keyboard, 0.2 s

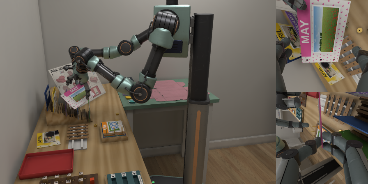R -329 441 1410, 27 61 -75, -37 78 50, 0, tips 0 -7 145, 12 7 146, -12 7 146. L -322 441 1306, -29 85 45, 77 48 -41, 118, tips 0 68 145, 12 -67 147, -12 -67 147. Base. Camera 668, 0 33 94, 100 1 0

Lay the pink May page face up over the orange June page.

R> d2 f1 s2 l1 L> a1 f5 w1 x1
